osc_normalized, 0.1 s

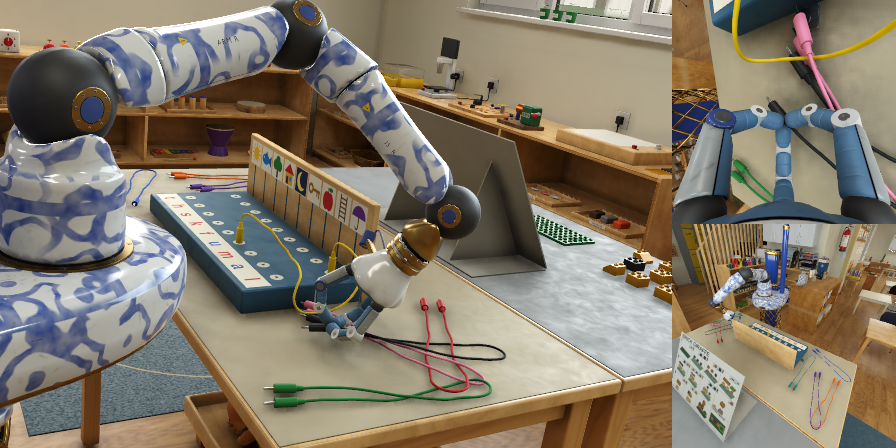R 421 -109 764, -32 50 -80, 43 -68 -60, 4, tips 0 -10 131, 10 5 133, -9 4 133. Base. Camera -364 -764 1244, 73 62 -30, 67 -73 12

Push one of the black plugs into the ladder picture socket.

[-0.002, -0.001, 0.030, 0.000, 0.000, 0.000, 1.00, 0.000, 0.000, 0.000, 0.000, 0.000, 0.000, 0.000, 0.000, 0.000, 0.000, 0.000, 0.000]
